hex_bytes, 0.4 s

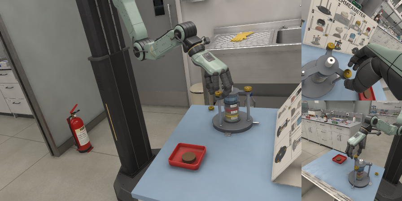R 187 388 845, 0 100 0, 55 0 -84, 39, tips 19 27 148, 31 86 150, 8 85 149, -13 48 80. Base. Camera 562, -8 40 91, 98 19 0

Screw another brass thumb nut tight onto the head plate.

90A8A47EF800800800A86800800800800800800800800800800800800800800800
